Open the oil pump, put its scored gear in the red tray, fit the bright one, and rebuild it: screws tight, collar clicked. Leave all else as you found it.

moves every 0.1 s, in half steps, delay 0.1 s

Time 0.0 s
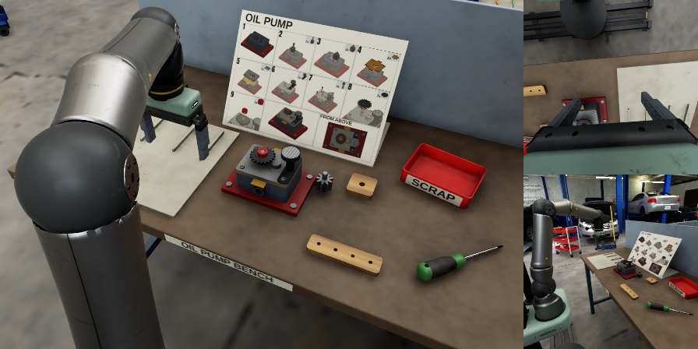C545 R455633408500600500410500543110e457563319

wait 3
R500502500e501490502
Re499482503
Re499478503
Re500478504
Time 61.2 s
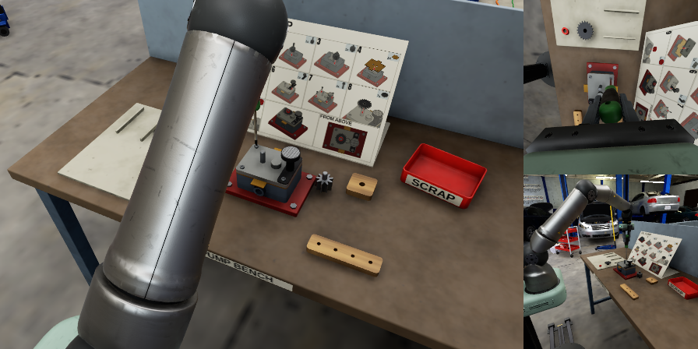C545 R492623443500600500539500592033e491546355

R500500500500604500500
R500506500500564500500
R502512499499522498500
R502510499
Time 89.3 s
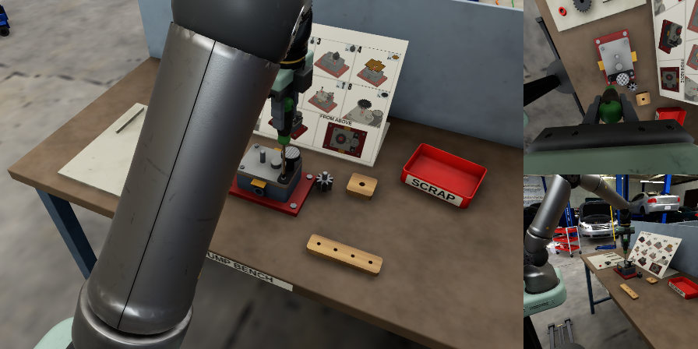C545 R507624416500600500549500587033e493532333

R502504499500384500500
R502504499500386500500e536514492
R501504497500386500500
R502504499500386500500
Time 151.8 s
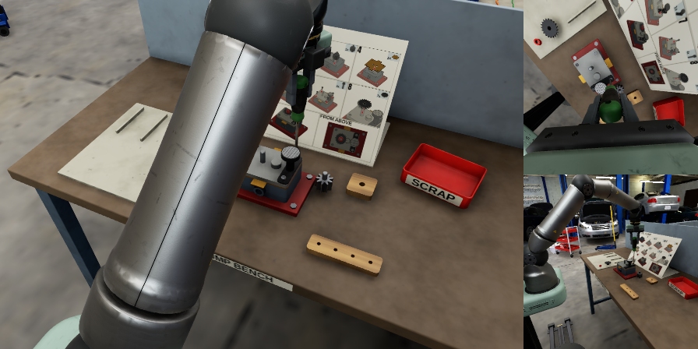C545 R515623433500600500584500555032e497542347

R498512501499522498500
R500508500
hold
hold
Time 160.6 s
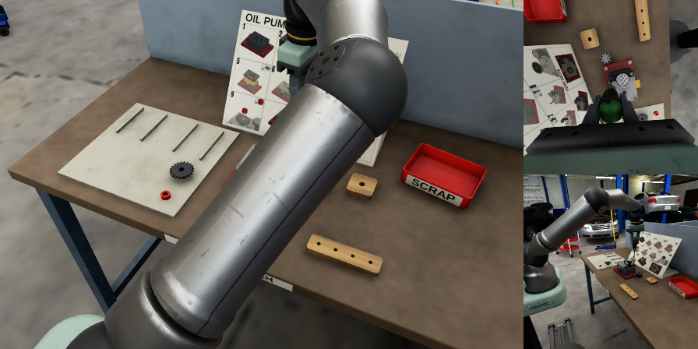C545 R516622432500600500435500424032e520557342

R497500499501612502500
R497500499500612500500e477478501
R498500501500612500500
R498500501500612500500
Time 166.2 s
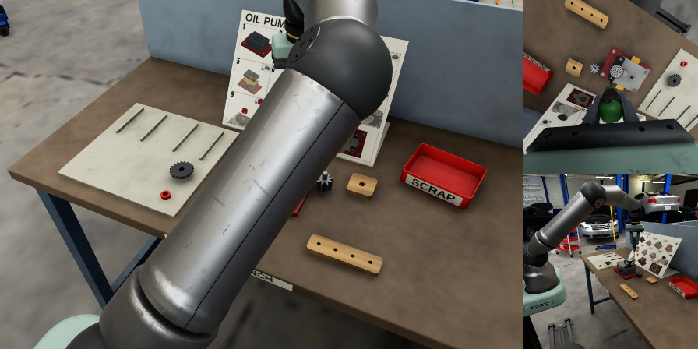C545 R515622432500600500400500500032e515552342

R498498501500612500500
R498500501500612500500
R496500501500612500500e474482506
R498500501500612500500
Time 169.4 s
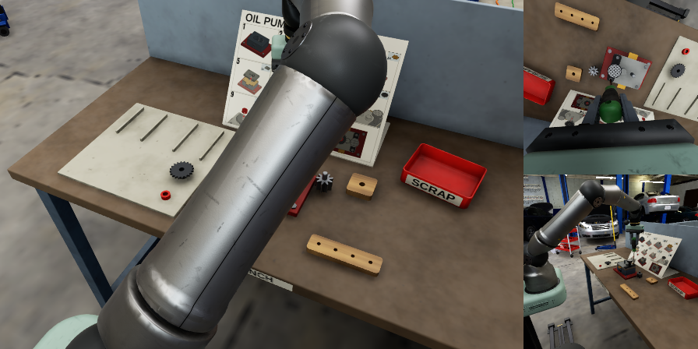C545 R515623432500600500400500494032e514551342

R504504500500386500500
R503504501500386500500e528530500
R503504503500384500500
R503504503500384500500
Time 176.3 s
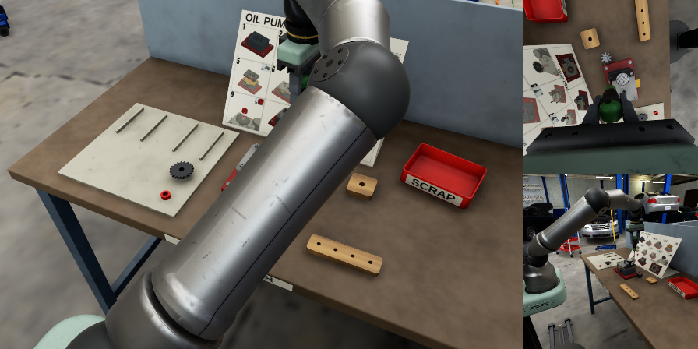C545 R516621432500600500435500424032e520558342

R497498499500612500500e478474500
R497498499500612500500
R498500501500612500500
R496500500500612500500e475480501
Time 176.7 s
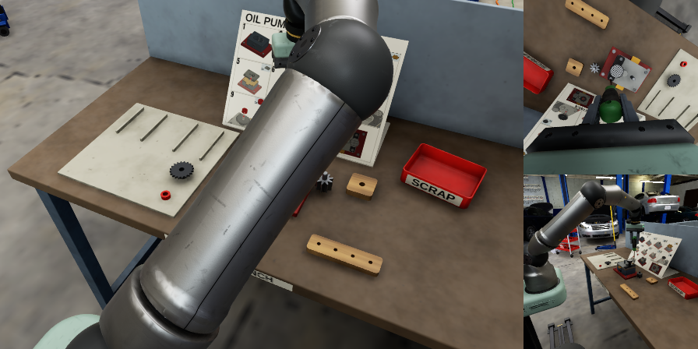C545 R515621432500600500400500500032e515552342

R498500501500612500500
R501500502500612500500
R497498503500612500500e474484504
R498498501500612500500
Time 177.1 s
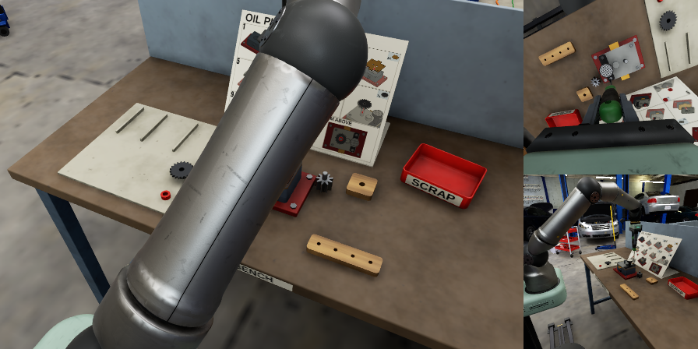C545 R515621432500600500434500575032e509548343

R503500501500612500500
R499500503500612500500e474486506
R499500503500612500500
R501500502500612500500
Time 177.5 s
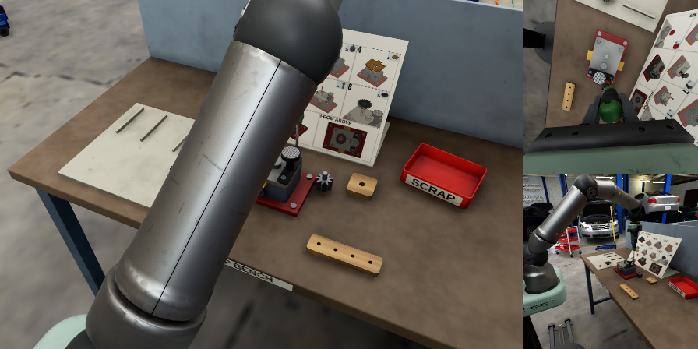C545 R515621432500600500514500599032e503545345

R501500502500612500500e475492508
R501500502500612500500
R503502501500604500500
R500506500499564498500
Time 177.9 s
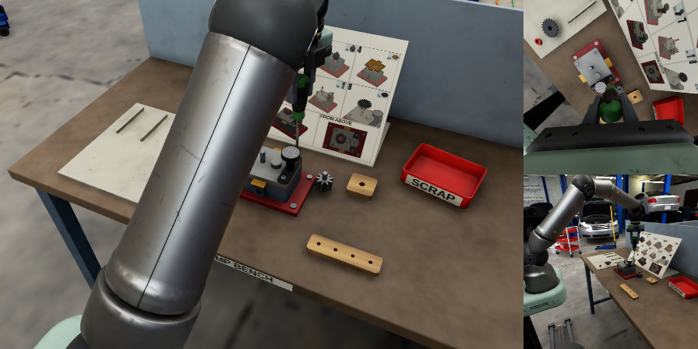C545 R515622433499600500583501555032e497543346

R500510500499522498500
R500508500
R502504499500500500500
hold
hold
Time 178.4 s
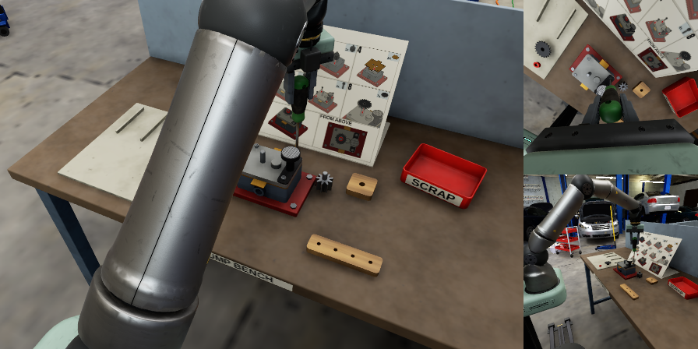C545 R515623433500600500592500538033e495542347

R499504498500452500500e519506495
R499504498500402500500
R499504498500386500500
R499504498500384500500
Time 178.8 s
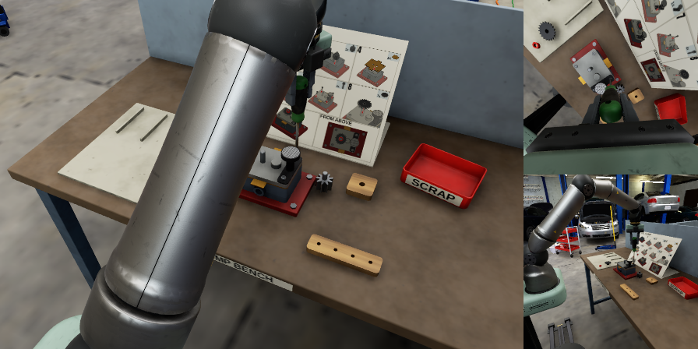C545 R515623433500600500574500568033e498543346

R501504497500384500500e533514491
R501504497500384500500
R501504497500384500500
R501504497500382500500e532518494
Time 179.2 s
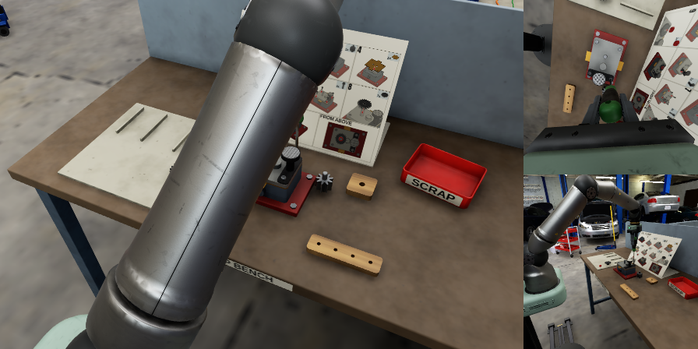C545 R515623432500600500496500600033e504545344

R504504499500382500500
R504504499500384500500
R502504499500384500500e533522496
R502504499500382500500
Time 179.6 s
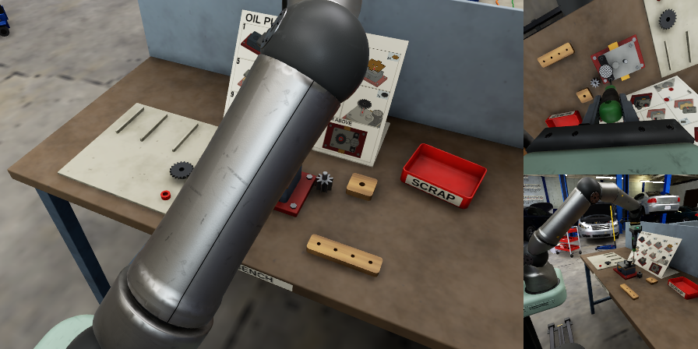C545 R515623432500600500421500561033e510548343

R504504500500382500500e535526495
R504504500500384500500
R504504500500384500500
R503504501500384500500e529530497
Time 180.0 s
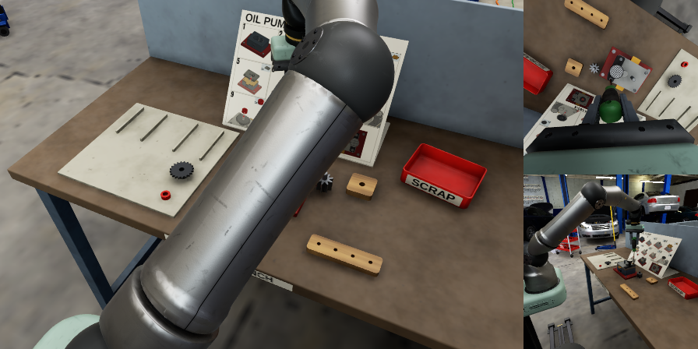C545 R515623432500600500405500468033e517554342

R503504501500384500500
R503504503500384500500
R503504501500384500500e524532501
R501504502500384500500
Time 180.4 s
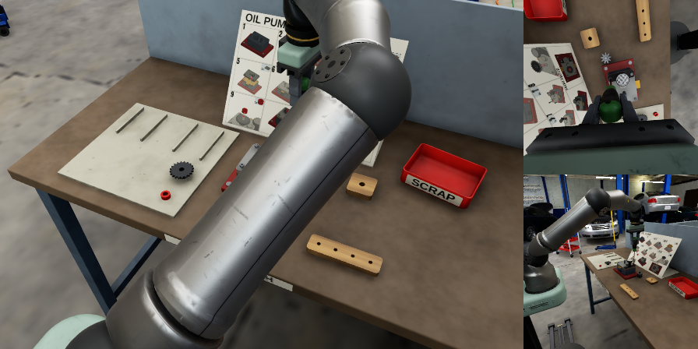C545 R516623432500600500454500411033e521559342

R501504504501382502500
R501504502500392500500e521530505
R501504502500432500500
hold
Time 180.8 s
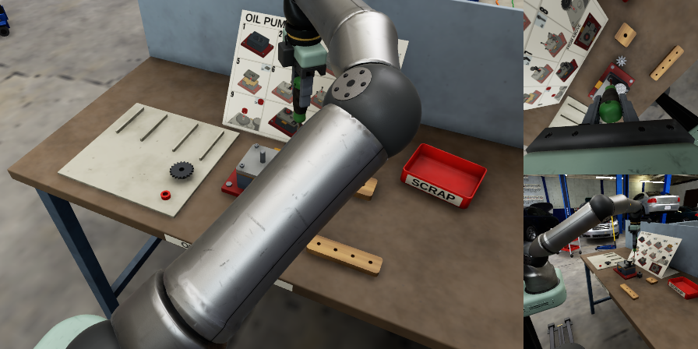C545 R516623432501600500536500407033e525565343

hold
R500504500500498500500
hold
hold
R502494499
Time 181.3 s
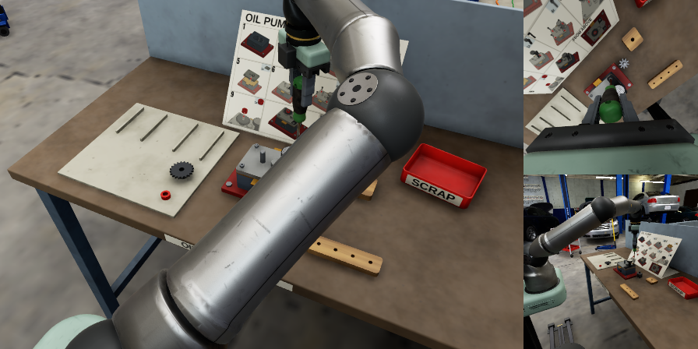C545 R516623433501600500546500411033e526566343

R502480499
R500452500500502500500
R501432497500512500500
R506432489500546500500
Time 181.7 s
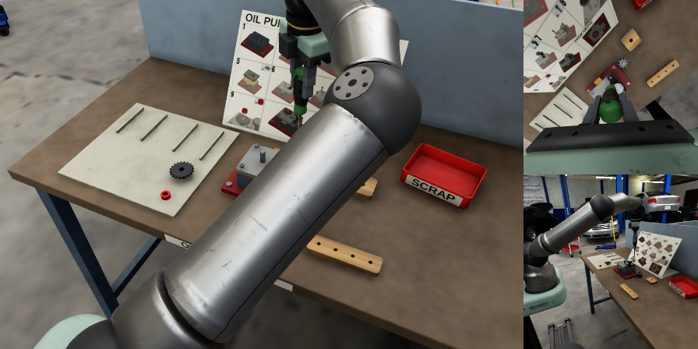C545 R516616433500600500544500410033e525564343

R513442480500582500500e483462479
R518458474500600500500e487464473
R517476472500606500500e488466470
R515488473500606500500e488466470
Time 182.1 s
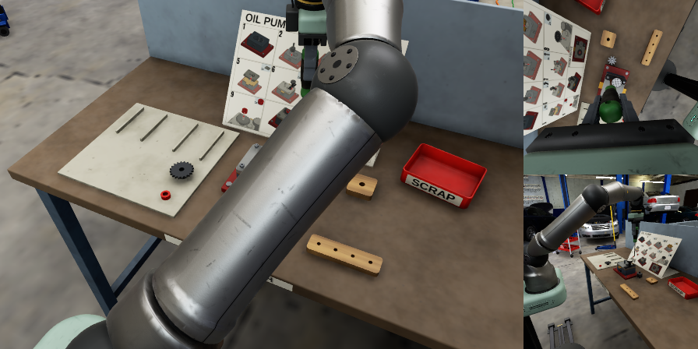C545 R519605428500600500483500401032e521556339

R517494472500606500500
R518496474500606500500
R518498474500606500500
R516500474500606500500e484472476
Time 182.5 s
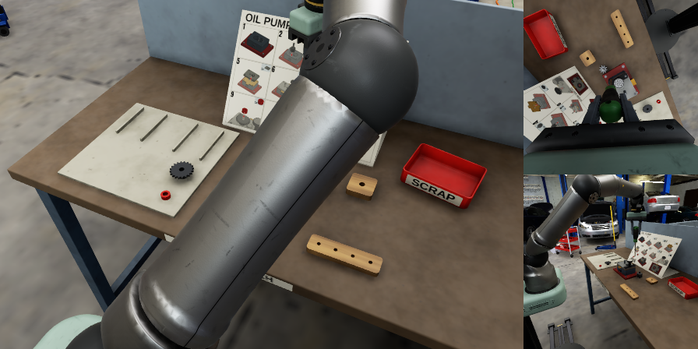C545 R522603422500600500417500444032e517548332

R515502473501606502500e484474476
R517502472501606502500e479472478
R515500473498606501500e473472481
R516500474498606501500e472472483
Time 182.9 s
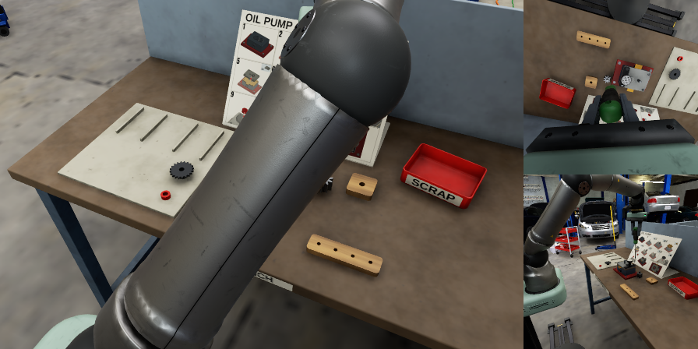C545 R526604415500600500405500532032e511540326

R516502474500606500500e472474483
R517502472500608500500e472476483
R517502472500608500500e473476485
R517502472500606500500e473478487
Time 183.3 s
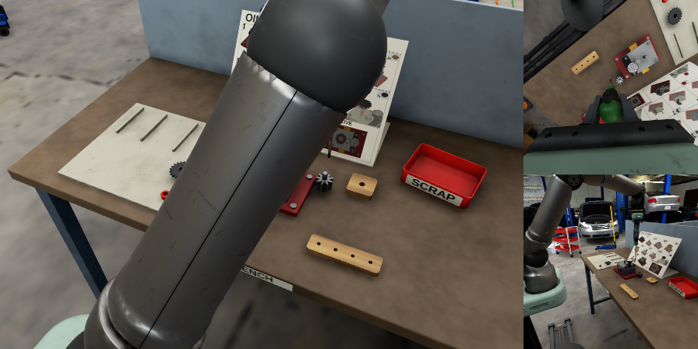C545 R530604409500600500459500591032e505534323

R517504472501604502500e473480485
R519504471503606503500e472480483
R521506466505606502500e472478479
R524510463508604503500
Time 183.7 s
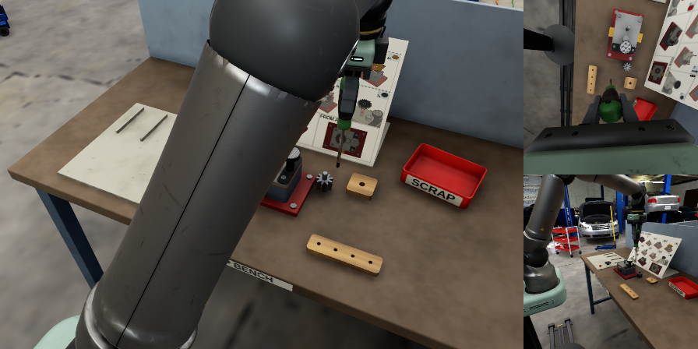C545 R533605403499600502528498596032e501531320

R526514462513600506500
R531518458519596505500
R535522452526588505500
R539528446534570504500
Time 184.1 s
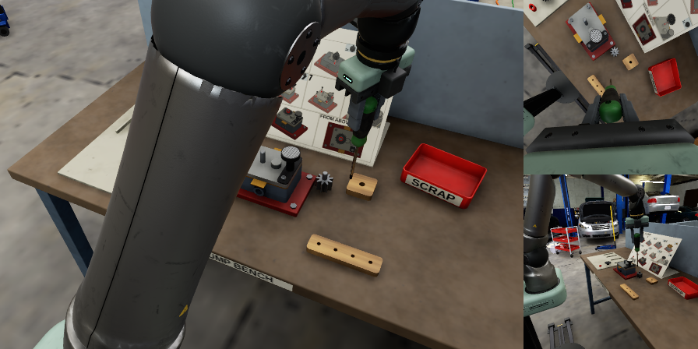C545 R539609394501599515586492550032e493526314

R543534445539552502500
R544536444543542500500
R544536444544540498500
R541534447542536496500e497496454
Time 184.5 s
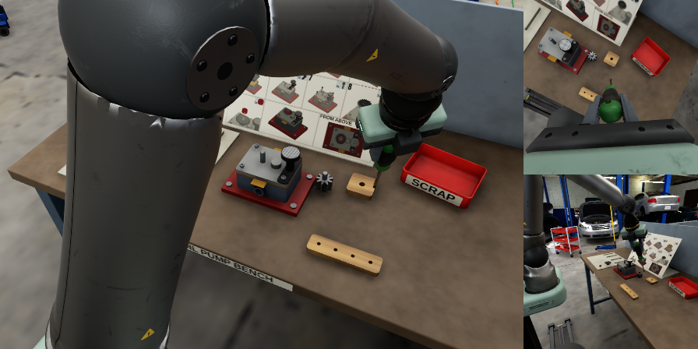C545 R549617382511590542598484509033e485521304

R537532453537532496500e516504448
R531528460530526499500e527508449
R521520472521516498500e526508457
R515516483516510498500
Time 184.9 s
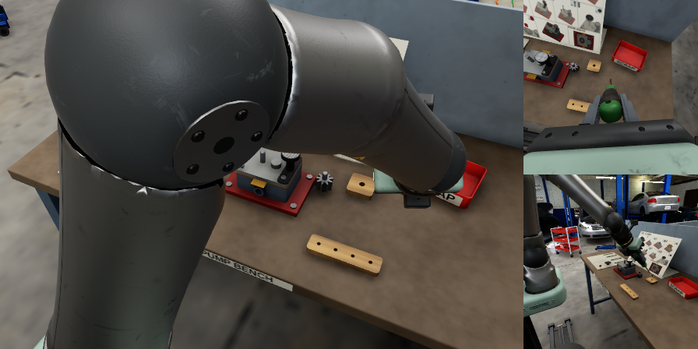C545 R556623372524576560597483482032e487521293

R512516487514510499500
R513514484513512499500
R513516484513510499500
R511518485513508499500
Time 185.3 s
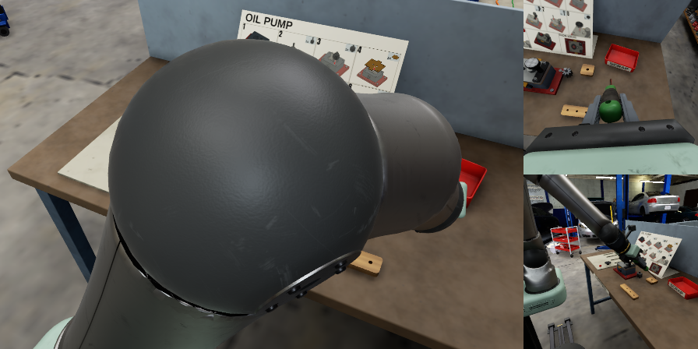C545 R559627369530570565595484473032e496525281

R512514482514510499500
R512512482516510498500
R515514483518510497500
R513520484516510498500e546614420
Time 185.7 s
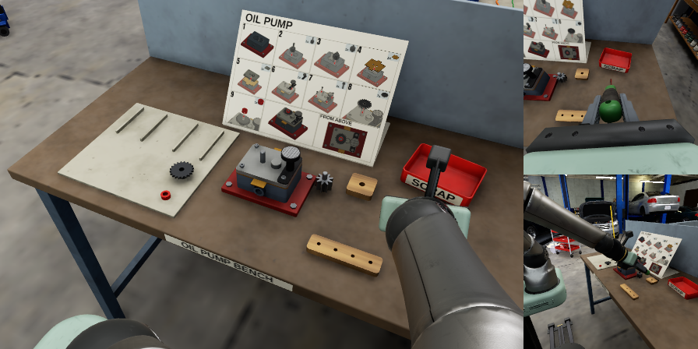C545 R562630365536562570592486464032e514548251

R513520484516510498500e529596443
R511520485514510499500
R516530481518512497500e521616444
R520546475526514494500e516662431
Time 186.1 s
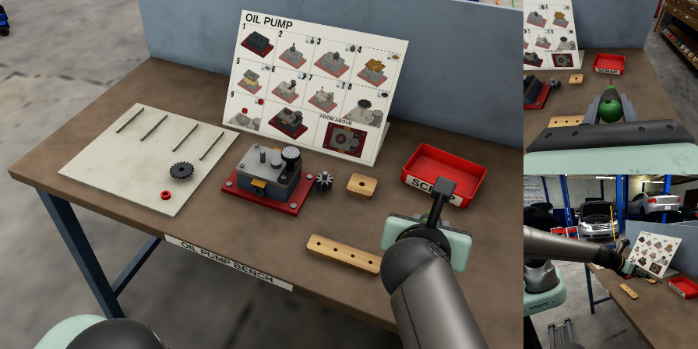C545 R565635361543553573589489455032e521570237

R522558470533516491500e500690435
R523568472537516490500e481702445
R520580475536514488500e459710460
R515590479533512487500e437710477
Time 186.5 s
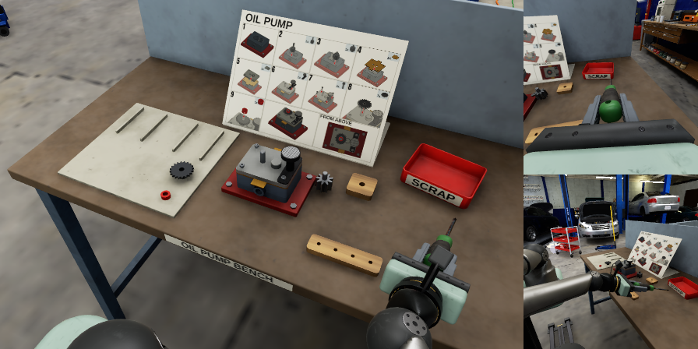C545 R570651354556527578582498442032e518621221

R507594486530508484500e419700497
R502588495524504484500e421664512
R500574500517500489500e433622520
R498556501509500494500e457572517
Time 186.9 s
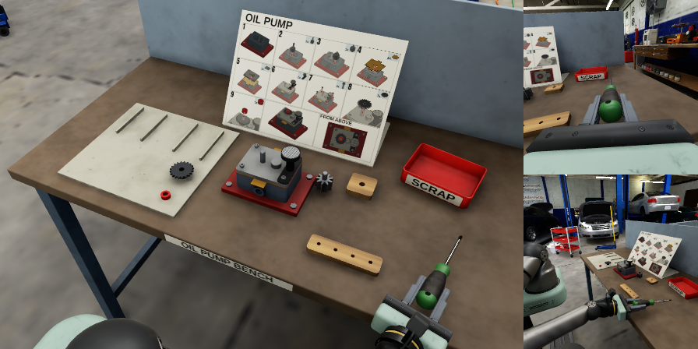C545 R571668353561508579579500439032e505651222

R500540500e484528508
R502526499e499504503
R500518500e503500501
R500512500e503500501
